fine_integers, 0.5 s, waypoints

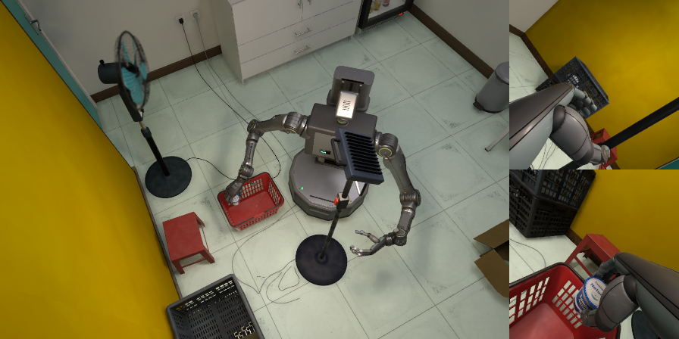R 431 -573 327, 16 -8 -98, 87 -46 18, 54, tips 18 19 148, 25 91 149, 5 91 149, -15 86 145, -33 88 130. L 577 233 624, -8 -100 0, -100 8 0, 75, tips 18 -9 148, 25 -102 149, 4 -102 149, -15 -103 145, -33 -105 130. Camera 1272 26 2496, -44 -22 -87, -32 94 -7
43066,-57261,32705,25633,15358,1525,5431,1779,1884,14765,2504,9122,14913,465,9069,14895,-1470,8598,14494,-3319,8847,12972,57741,23290,62390,11475,-12488,11465,7537,1761,-920,14777,2539,-10229,14904,436,-10246,14893,-1458,-10303,14496,-3259,-10475,12999

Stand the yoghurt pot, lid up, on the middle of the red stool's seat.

55930,-67141,40651,25420,14281,465,3977,1792,2658,14673,2487,8707,14809,472,8756,14830,-1473,8594,14497,-3308,8905,12972,57748,23290,62379,11472,-12484,11465,7579,1773,-873,14763,2536,-10196,14897,441,-10195,14890,-1454,-10302,14495,-3286,-10505,13004
